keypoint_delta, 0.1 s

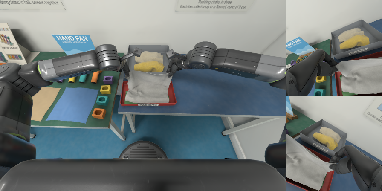R 145 403 402, -20 98 0, 0 0 100, 0, tips 16 36 126, 24 49 125, 7 49 127, -10 43 56, -22 42 51. L -86 404 402, 20 98 5, 22 0 -97, 0, tips 15 -44 125, 25 -49 125, 6 -49 125, -10 -43 56, -22 -42 51. Base. Head 0 55. Camera 1379, 0 84 54, 100 0 0

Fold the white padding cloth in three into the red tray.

R501505487499500500499500500t504543477i494483491m496480486r500500500l500500500 L501505487499500500498500500t506461477i492518491m498517489r500500500l500500500 B500500500 E500499
